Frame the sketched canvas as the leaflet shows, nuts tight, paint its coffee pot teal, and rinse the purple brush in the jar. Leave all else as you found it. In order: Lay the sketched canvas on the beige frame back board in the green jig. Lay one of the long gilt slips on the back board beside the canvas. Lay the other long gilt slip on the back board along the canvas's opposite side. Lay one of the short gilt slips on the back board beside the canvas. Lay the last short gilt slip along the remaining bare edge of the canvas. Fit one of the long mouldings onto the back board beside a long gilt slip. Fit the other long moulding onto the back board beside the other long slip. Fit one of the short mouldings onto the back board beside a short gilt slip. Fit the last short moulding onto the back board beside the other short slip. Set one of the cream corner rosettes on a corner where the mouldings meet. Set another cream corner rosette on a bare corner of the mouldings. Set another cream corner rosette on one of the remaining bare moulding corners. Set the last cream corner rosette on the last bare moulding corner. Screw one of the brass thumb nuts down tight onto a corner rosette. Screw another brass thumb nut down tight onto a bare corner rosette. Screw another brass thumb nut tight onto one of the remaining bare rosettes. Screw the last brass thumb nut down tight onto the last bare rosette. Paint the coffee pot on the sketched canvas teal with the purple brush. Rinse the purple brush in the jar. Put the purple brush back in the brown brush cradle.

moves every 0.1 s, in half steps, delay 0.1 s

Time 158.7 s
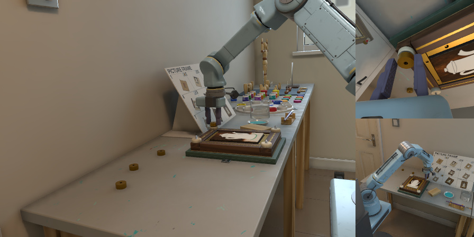C512 R533563507501600500580499441031e585470461

R505500514500396500500
R501500513500408500500
R499500510500428502500
R499500506500452500500
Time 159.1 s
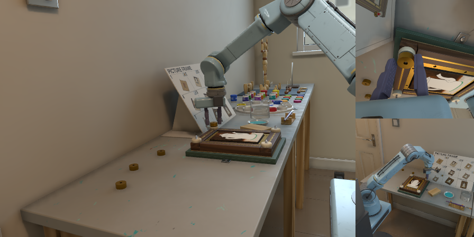C512 R533563510501600500600499509031e589473465

R500500502500478500500
R500500500
hold
hold
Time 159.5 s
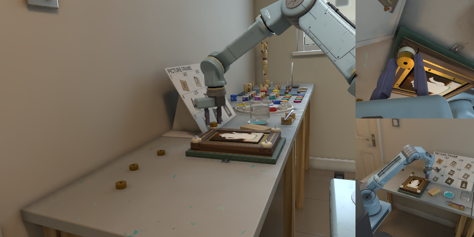C512 R533563511501600500597499525031e590474466

hold
R498500500500494500500
R496500499500488500469
R498502500500490502500
hold
